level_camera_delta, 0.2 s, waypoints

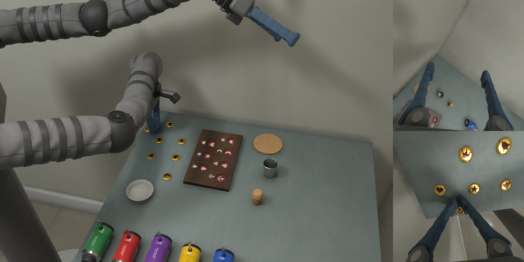R -173 911 1002, 0 100 0, -25 0 -97, 8. L 205 505 881, 81 54 -21, 5 -43 -90, 124. Camera 1724, -2 68 73, 100 3 0

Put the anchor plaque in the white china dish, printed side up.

R494501502500500500501 L500500500
